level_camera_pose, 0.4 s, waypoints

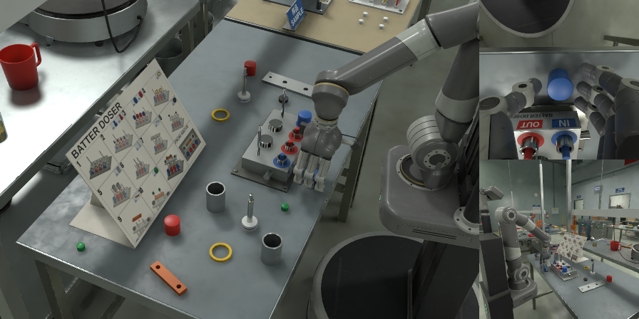R 244 1159 1165, -2 100 -5, -46 -5 -89, 54, tips 0 -39 176, 30 37 178, 0 38 178, -30 37 178. Base. Camera 2017, 2 69 72, 100 -3 0
R561790541498600495454495411054t500500500i500500500m500500500r500500500 B500500500

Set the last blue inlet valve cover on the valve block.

R561790541498600495454495411041t500508500i500494500m500492500r500494501
